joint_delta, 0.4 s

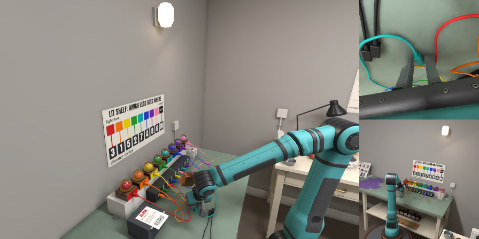R joints -43 -15 131 -29 60 89, 439 230 20, 37 -23 -90, 52 86 0, 24. Camera 6 828 681, 64 -71 -29, -74 -67 1

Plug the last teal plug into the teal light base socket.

R500502503499495502500
